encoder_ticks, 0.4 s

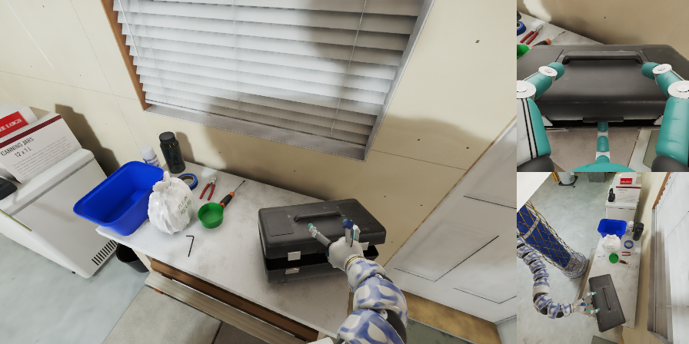R joints 71 13 -17 15 33 -31 46, 820 -568 247, 75 42 -51, 20 -88 -43, 115, tips 0 -64 147, 55 32 147, -60 34 146. Torso joints 842. Camera 396 -501 864, 68 27 -69, 37 -93 0
2853,2202,1857,2219,2424,1701,2568,115,0,-64,147,55,32,147,-60,34,146,842

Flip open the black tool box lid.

2762,2214,1846,2243,2314,1694,2669,38,0,-31,144,15,8,140,-17,10,142,842
